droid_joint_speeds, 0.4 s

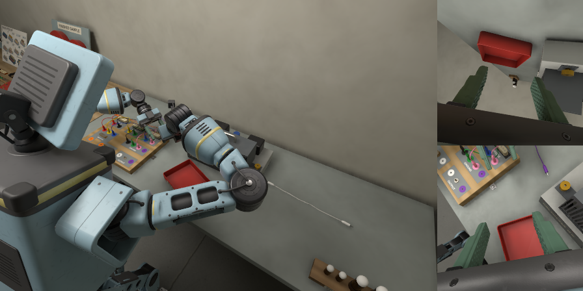R joints 116 62 -79 130 93 -67 16, 432 -162 260, 34 47 -82, 81 -58 0, 60. L joints 103 18 -92 59 142 -74 91, 538 -5 133, -38 -73 -57, 89 -46 1, 60. Torso joints 456. Base. Camera -115 -598 864, 66 28 -70, 39 -92 -1

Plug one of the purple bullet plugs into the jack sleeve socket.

[0.00, 0.00, 0.00, 0.00, 0.00, 0.00, -0.01, 0.46, 0.00, 0.00, 0.00, 0.00, 0.00, 0.00, 0.00, 0.45, 0.000, 0.128, -0.062, 0.000]
